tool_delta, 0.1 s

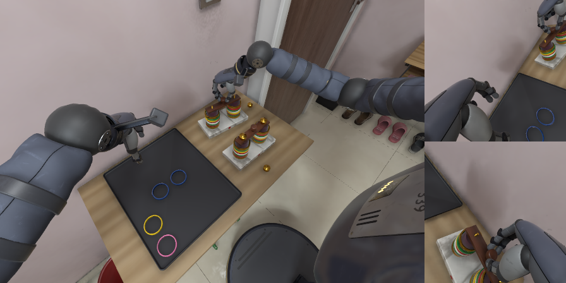R 27 506 557, 0 100 1, -88 0 47, 13, tips 15 32 124, 24 60 125, 6 60 125, -10 43 56, -22 42 51. L -198 392 265, 0 100 0, 27 0 -96, 64, tips 15 -7 124, 24 -86 126, 6 -86 126, -10 -40 66, -21 -38 59. Base. Camera 645, -3 82 57, 100 3 0

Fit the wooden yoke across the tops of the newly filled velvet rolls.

R500500501500500500501t500499500i500502500m500502500r500500500l500500500 L500500500500500500499t500500500i500500500m500500500r500500500l501500499 B500500500
